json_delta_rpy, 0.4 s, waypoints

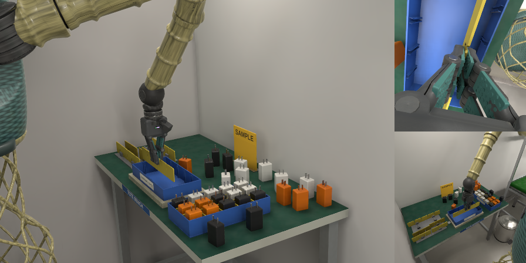R 546 -218 115, 0 0 -100, -94 35 0, 2. Base. Camera -499 -1354 674, 71 64 -29, 66 -75 -5

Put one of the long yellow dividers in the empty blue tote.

{"arm": {"position": {"x": 0.9, "y": -1.0, "z": -21.4}, "rotation": {"roll": -0.1, "pitch": 0.0, "yaw": 0.5}, "grip": 0.00}, "base": {"forward": 0.1, "left": 0.0, "turn_left": 0.0}}
